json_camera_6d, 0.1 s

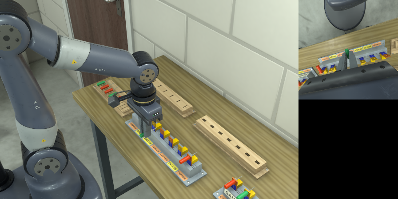R -11 93 1044, 3 78 63, -57 -51 65, 10. Base. Camera 827, -4 -78 -62
{"arm": {"position": [-0.011, 0.093, 1.044], "rotation": [-0.824, 0.374, -0.426, -0.566, -0.506, 0.651], "gripper": 0.010}, "base": [0.000, 0.000, 0.000]}

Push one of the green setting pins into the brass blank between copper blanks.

{"arm": {"position": [0.019, 0.121, 1.016], "rotation": [-0.824, 0.367, -0.432, -0.566, -0.497, 0.658], "gripper": 0.000}, "base": [0.000, 0.000, 0.000]}
